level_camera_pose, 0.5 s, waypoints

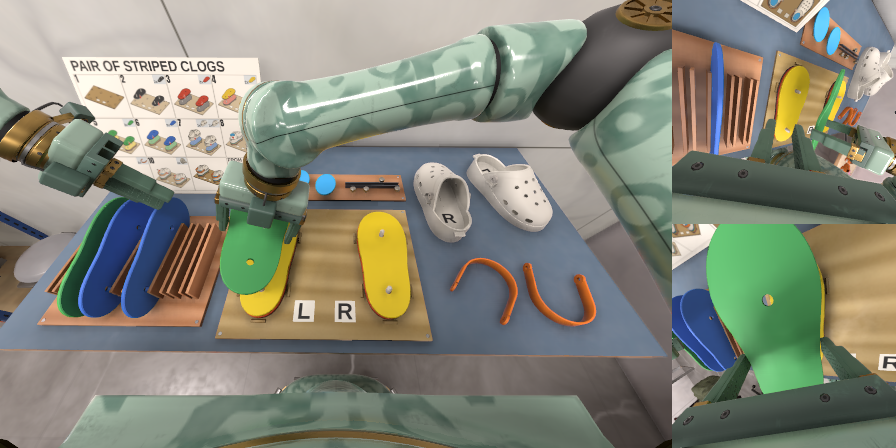R -135 323 214, -39 92 -2, 92 39 -1, 97. L -295 281 251, 58 82 3, 82 -58 -2, 24. Base. Head 0 55. Camera 457, 0 82 57, 100 0 0
R466581304461592498592539499097 L426570313558582503582442498024 B500500500 E500500

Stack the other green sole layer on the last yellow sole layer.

R463593302493600500600507499097 L401577311523597507597477498024
